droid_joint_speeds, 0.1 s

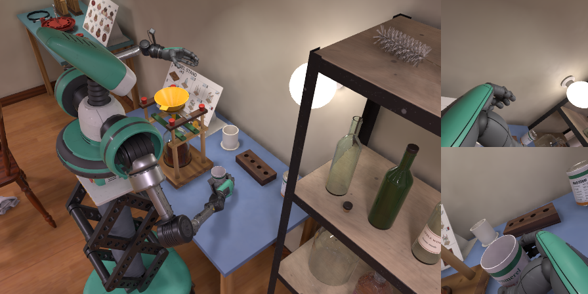R joints 0 42 -38 88 -2 14 108, 432 -121 785, 21 90 -37, 98 -22 2, 61, tips 16 7 124, 21 82 126, 4 84 126, -13 84 122, -28 80 110. L joints 32 70 -22 99 136 -42 21, 524 235 1192, 0 -98 -21, -100 0 0, 84, tips 15 3 125, 21 -97 126, 4 -96 126, -12 -97 122, -28 -96 107. Torso joints 325. Base. Camera -311 -1083 2045, 46 59 -66, 79 -61 1

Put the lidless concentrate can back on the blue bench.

[0.00, 0.00, 0.00, 0.00, 0.00, 0.00, 0.00, 0.32, 0.002, -0.032, 0.000, 0.000, 0.028, 0.000, 0.000, 0.027, 0.000, 0.000, 0.023, 0.000, 0.000, 0.039, 0.000, 0.00, 0.00, 0.00, 0.00, 0.00, 0.00, 0.00, 0.12, 0.000, 0.000, 0.000, 0.000, 0.000, 0.000, 0.000, 0.000, 0.000, 0.000, 0.000, 0.000, 0.000, 0.000, 0.000, 0.000, 0.000, 0.000, 0.00]
